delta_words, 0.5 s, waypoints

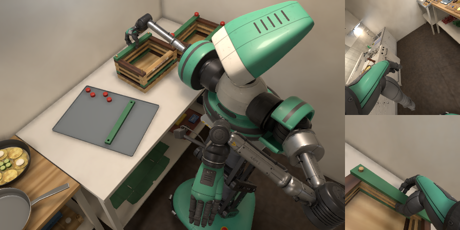R -259 1083 1426, 0 100 -1, -79 0 62, 36, tips 15 21 125, 24 72 126, 6 72 125, -10 43 57, -21 38 57. L 55 793 341, 1 100 -1, 33 0 94, 96, tips 15 12 123, 21 -106 124, 4 -106 125, -13 -107 122, -28 -104 102. Base. Camera 1244, -2 77 63, 100 3 0

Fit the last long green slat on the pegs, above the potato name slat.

R left 2 up 19 near 10 tipaway 0 open 5t500498500i500503500m500502500r500497508l500501502
